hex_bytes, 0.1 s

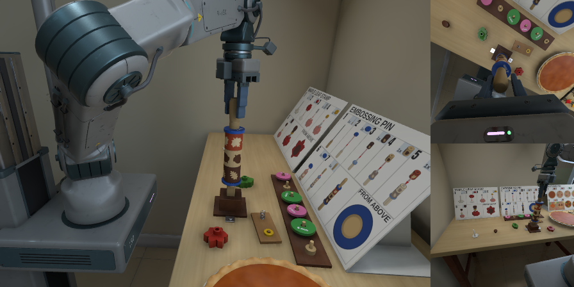R 51 132 597, 0 100 0, 51 0 -86, 38. Camera 409, 1 34 94, 100 -3 0

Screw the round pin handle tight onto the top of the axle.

8008008007FD80380EFFF
